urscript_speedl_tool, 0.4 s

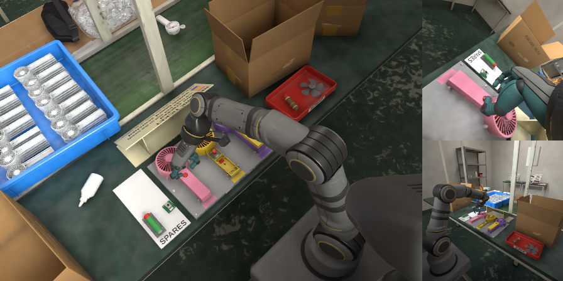R -152 851 476, 1 100 0, -78 1 -63, 15, tips 14 20 91, 14 59 91, 5 37 62. Base. Camera 922, -8 83 56, 100 10 0

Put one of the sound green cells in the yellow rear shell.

speedl(in_tool([0.005, 0.232, 0.000, 0.00, -0.01, -0.09]), a=5)
rq_move(207)
set_thumb([0.000, 0.000, 0.000])
set_index([0.000, 0.000, 0.000])
set_middle([0.000, 0.000, 0.000])
set_base([0.000, 0.000, 0.000])
